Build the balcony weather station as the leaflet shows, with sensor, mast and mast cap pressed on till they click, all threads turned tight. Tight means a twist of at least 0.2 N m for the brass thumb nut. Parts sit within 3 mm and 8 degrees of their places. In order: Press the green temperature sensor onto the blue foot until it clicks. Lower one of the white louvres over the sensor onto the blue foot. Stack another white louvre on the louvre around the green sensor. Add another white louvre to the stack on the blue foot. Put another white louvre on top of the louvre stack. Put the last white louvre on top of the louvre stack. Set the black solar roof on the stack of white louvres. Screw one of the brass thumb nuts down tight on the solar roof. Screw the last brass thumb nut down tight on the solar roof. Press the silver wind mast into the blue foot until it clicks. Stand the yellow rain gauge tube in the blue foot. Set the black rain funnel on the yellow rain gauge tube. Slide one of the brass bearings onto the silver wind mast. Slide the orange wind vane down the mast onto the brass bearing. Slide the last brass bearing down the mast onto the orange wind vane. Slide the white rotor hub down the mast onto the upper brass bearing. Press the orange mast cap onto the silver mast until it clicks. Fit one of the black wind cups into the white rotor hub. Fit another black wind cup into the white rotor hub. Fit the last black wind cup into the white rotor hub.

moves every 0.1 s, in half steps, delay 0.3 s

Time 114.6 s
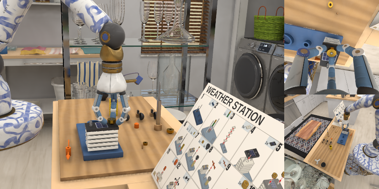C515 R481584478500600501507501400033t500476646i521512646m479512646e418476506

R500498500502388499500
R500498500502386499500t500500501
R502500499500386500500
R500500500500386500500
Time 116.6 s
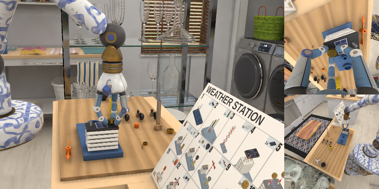C515 R481584478499600502416498555024t500482647i517510647m481510647e412477483

R500500500500550500500t500514493i483490490m518490490
R500498500500594500500
R498498501500616500500
R498498501500620500500
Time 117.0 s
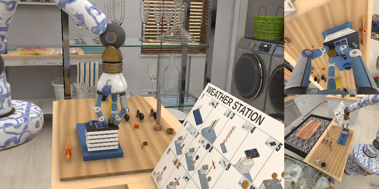C515 R481584478499600502420498560021t500483647i516509647m483510647e412477483

R500498500500620500500m515491492
R501498502500618500500
R501498502500620500500
R501498502500620500500
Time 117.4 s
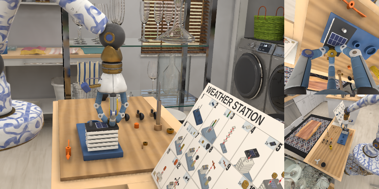C515 R481584478499600502493498600020t500484646i516509647m483510646e413476487

R501498502500618500500
R503496501500620500500
R503496501500620500500
R503498501500620500500
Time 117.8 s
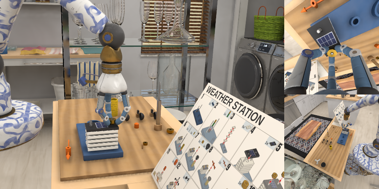C515 R480584478500600502573499568020t500483647i517508647m484510646e414476492

R503498501500618500500
R503496501500620500500i482493490m514491492
R503498501500620500500
R502498499500620500500
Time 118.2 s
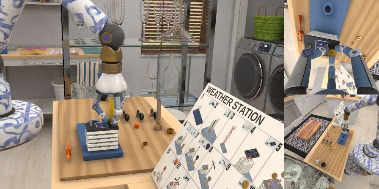C515 R480584478500600501599501485020t500483647i517508647m484509646e415475497

R502496499500620500500
R502496499500620500500
R502498499498618501500
R500498500499618503500
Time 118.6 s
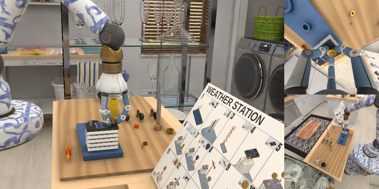C515 R481584478499600502550502413020t500483647i516509646m483509646e417476502

R500498500501618502500
R499498498500620500500
R497498499498620501500
R497498499498620501500
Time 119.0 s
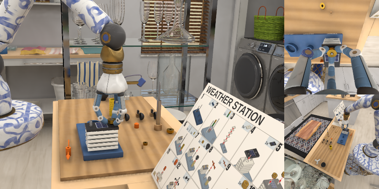C515 R481584478499600502464501407020t500483647i516509646m483509646e419477507

R498498501499622503500
R498498501499610503500
R498498501500568500500
R497498502500526500500
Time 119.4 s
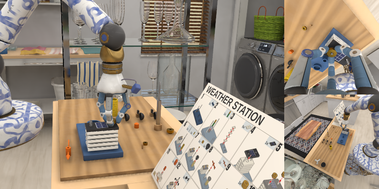C515 R481584478500600502404500471020t500483647i516509646m483509646e421478513

hold
hold
R498496501500494500500t500510495i487494493m511493494
R498498501500488500500t500504498i495498498m504498498
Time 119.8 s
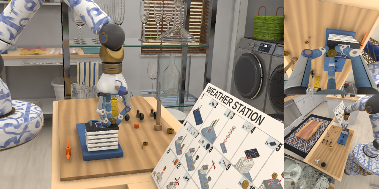C515 R481584478500600502401500513020t500483647i516509646m483509646e422480517

R498498501500470500500t500499500i501500500m499500500
R498498501500448500500t500499500i501500500m499501500
R498498501500420500500t500499500i501501500m499501500
R498498501500398500500t500498500i502501500m498502500
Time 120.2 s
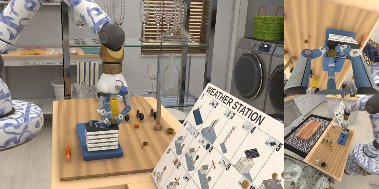C515 R481584478500600501400500507022t500482647i517509647m482509646e422480517

R500498500500388500500t500494499i504502499m496503500
R499500498502384499500t500494499m497502500
R499500498502386499500t500496500i502501500
R500500500501386497500t500499500
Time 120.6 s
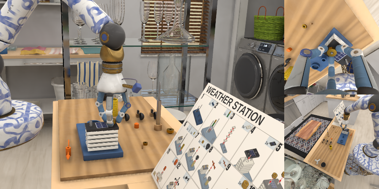C515 R481584478499600501416500446027t500479647i519511647m481511646e421478513

R500498500501386497500
R500498500500386500500
R502500499500386500500
R502500499500386500500
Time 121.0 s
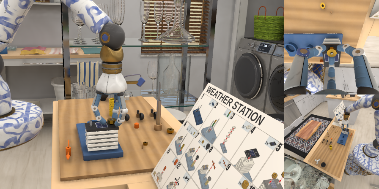C515 R481584478500600501486501401034t500474646i522512646m478512647e419477507

R499498498500386500500
R500498500502386499500
R500500500502386499500
R500500500500386500500
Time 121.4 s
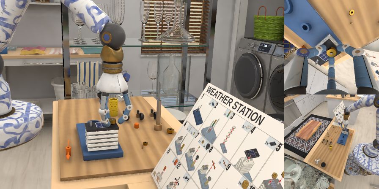C515 R481584478499600501566501425034t500475646i522512647m478512647e417476502

R500500500500386500500
R500500500500386500500
R500500500500386500500
R500500500500386500500
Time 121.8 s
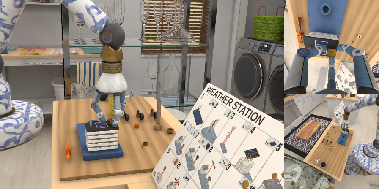C515 R481584478499600501600501501034t500475646i522512647m478512647e416476498

R499500498500386500500
R499500498500384500500
R500500500500386500500
R500500500500388500500
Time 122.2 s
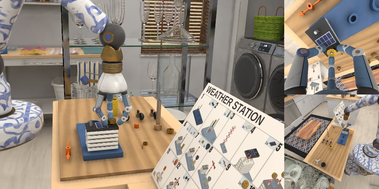C515 R481584478499600501565500576034t500475646i522512647m478512647e415476494

R500500500500386500500
R500500500502384499500t500502500i498499500m502499500e493504468
R500500500502384499500t500504500i496498500m504498500
R499500498500394500500t500504500i496498500m504498500
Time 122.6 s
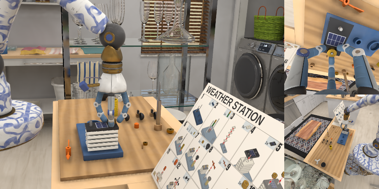C515 R481584478499600501485499599034t500475646i522512647m478512647e413476489

R500500500500434500500t500504500i496498500m504498500
R500500500500478500500t500504500i496498500m501500500
Rt500504500i498499500m499500500
Rt500504501i500500499
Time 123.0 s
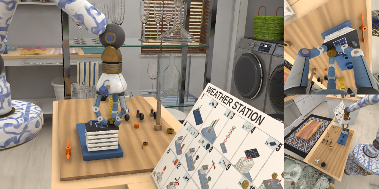C515 R481584478499600502419498558027t500478646i518510647m481511647e412477483

R500498500500508500500t500501499i496498498m504498498
R500498500500550500500t500505497i491494496m510495496
R500500500500594500500t500509495i486492494m514492494
R501500502500616500500
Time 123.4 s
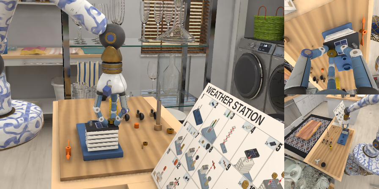C515 R481584478499600502417499555024t500482647i517510647m481511647e412477482

R501498502500620500500t500510495i485493492m513491493
R502498499500620500500t500511495i483493491m514490492
R502498499500618500500i482492491m514489492
R502498499500620500500
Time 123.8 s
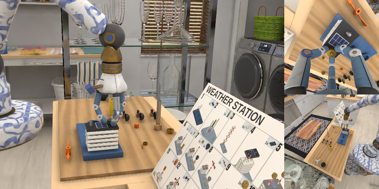C515 R480584478499600502471498596021t500482646i516508646m484511646e413476486

R502498499498620501500
R502498499498620501500
R502498499500620500500
R502498499500618500500
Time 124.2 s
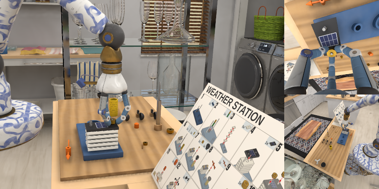C515 R480584478499600502556499583021t500483646i516508646m484510646e414476491

R501498497500618500500
R501498497500620500500
R501498497500622500500
R499498498498622501500
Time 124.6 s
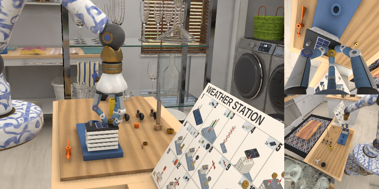C515 R481584479499600502600501508021t500482646i516508646m484510646e415475496

R499498498499620503500t500512494i483493491m513489492
R499498498501618502500
R499498498500620500500
R497498499498620501500
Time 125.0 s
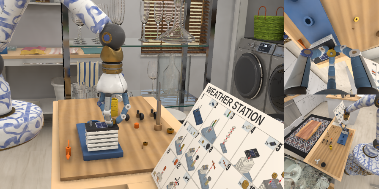C515 R481584478499600501568501426021t500482646i516508646m484510646e417476501

R497498499498620501500
R497498502498620501500
R497498502501618502500
R497498502501620502500
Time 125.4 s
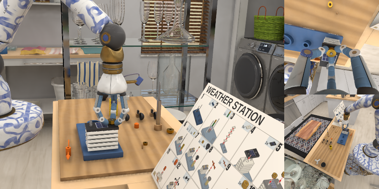C515 R481584478499600501485501401021t500482646i515508646m483509646e419477506

R497498502499620503500
R498498504499620503500
R498498504498610501500
R499498503500568500500
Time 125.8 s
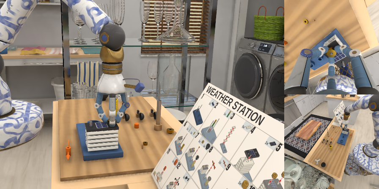C515 R481584478499600502413500450021t500482646i516508646m483509646e420478511

R499498503500524500500
R499498503500504500500
hold
Rt500510496i488494494m510492495
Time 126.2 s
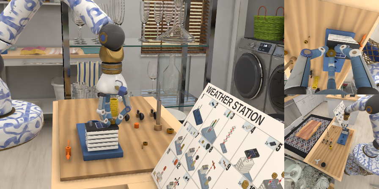C515 R481584478500600502401499512021t500482646i515508646m483509646e422480517

R501498504501494502500t500503498i496498498m504497498
R501498504501488502500t500499500i501500500m499500500
R499500503500470500500t500499500i501501500m499501500
R499500503502448499500t500498500i501501500m498501500
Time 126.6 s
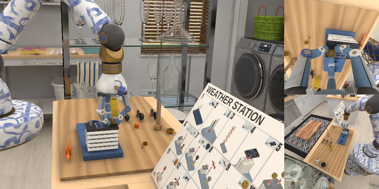C515 R481584478500600501401499513021t500482646i516508646m483509646e422480517

R498500501502420499500t500498500i501501500m498501500
R500500500499396498500t500496500i503501500m497502500
R500500500499388498500i503501500
R500498500500386500500t500498500
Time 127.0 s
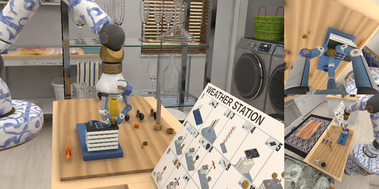C515 R481584478499600502401499484026t500479647i518510647m481510646e422479515

R502498499502386499500i502501500
R501500497502386499500
R499500498502386499500
R500500500500386500500
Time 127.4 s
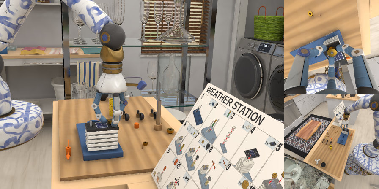C515 R481584478499600501446500416032t500476647i521511647m479512646e420477510

R500500500500386500500t500499500
R500500500502386499500i500501500
R499498498502386499500m499501500
R499498498499386498500
